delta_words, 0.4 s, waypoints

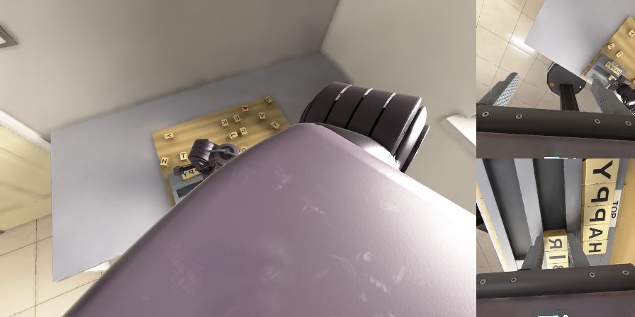R -99 718 269, 0 100 0, -39 0 92, 33. L -500 217 103, 0 100 0, 64 0 77, 110. Base. Head -50 64. Camera 759, 0 90 44, 100 0 0

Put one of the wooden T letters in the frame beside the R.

R up 6 tipaway 0 open 11 L right 1 away 1 tipaway 0 B500500500 E501500
